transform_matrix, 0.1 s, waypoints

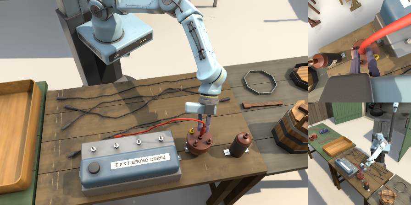R 816 -92 161, 48 -52 -71, -72 -69 1, 15. Base. Camera 1018 -512 923, -44 38 -82, 66 76 0
matrix: 0.497 -0.723 0.479 0.816 -0.506 -0.691 -0.517 -0.092 0.705 0.015 -0.709 0.161; gripper: 0.015
base: 0.000 0.000 0.000

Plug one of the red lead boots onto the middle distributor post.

matrix: 0.489 -0.723 0.487 0.814 -0.500 -0.690 -0.523 -0.092 0.715 0.012 -0.699 0.155; gripper: 0.000
